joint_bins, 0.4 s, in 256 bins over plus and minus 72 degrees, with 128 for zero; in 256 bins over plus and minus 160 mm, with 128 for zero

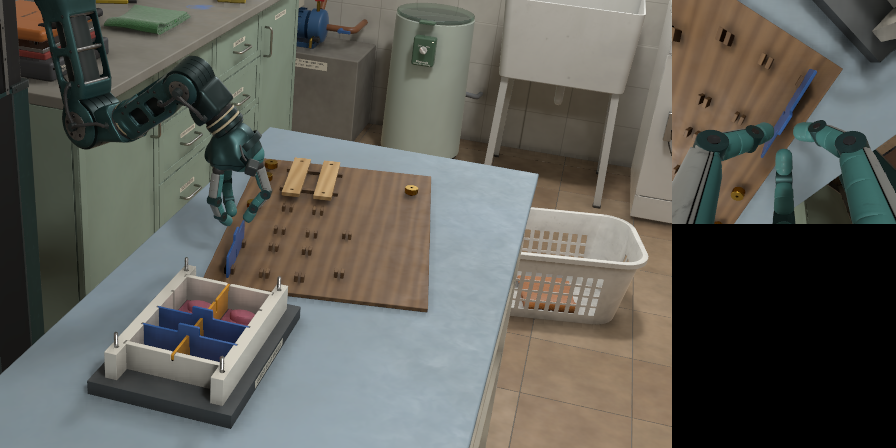R joints 19 8 119 19 -88 157, 455 -86 94, 5 1 -100, -98 -17 -5, 25, tips 0 -21 152, 18 10 152, -18 10 152. Torso joints 751. Base. Camera 980 -1468 800, -22 87 -44, 96 28 8

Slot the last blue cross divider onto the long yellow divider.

130 125 121 130 137 123 42 128 128 128 128 128 128 128 128 128 128 128 128 128
